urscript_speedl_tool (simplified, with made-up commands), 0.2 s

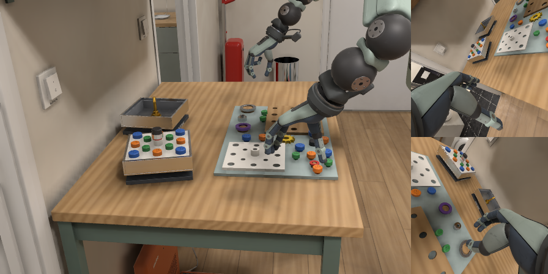R 151 404 1392, 0 100 0, -99 0 -12, 29, tips 13 19 104, 20 60 105, 5 60 105, -9 34 56. L 154 380 770, -1 100 0, 81 1 -59, 81, tips 13 10 103, 18 -89 104, 3 -89 105, -11 -90 102. Base. Camera 563, -2 40 91, 100 5 0

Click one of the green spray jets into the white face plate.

right: speedl(in_tool([-0.009, -0.022, 0.088, 0.00, 0.00, 0.00]), a=5)
right: rq_move(163)
right: set_thumb([0.000, 0.000, 0.000])
right: set_index([0.000, 0.000, 0.000])
right: set_middle([0.000, 0.000, 0.000])
right: set_ring([0.000, 0.000, 0.000])
left: speedl(in_tool([0.001, 0.002, -0.001, 0.00, 0.00, 0.00]), a=5)
left: rq_move(0)
left: set_thumb([0.000, 0.000, 0.000])
left: set_index([0.000, 0.000, 0.000])
left: set_middle([0.000, 0.000, 0.000])
left: set_ring([0.000, 0.000, 0.000])
set_base([0.000, 0.000, 0.00])
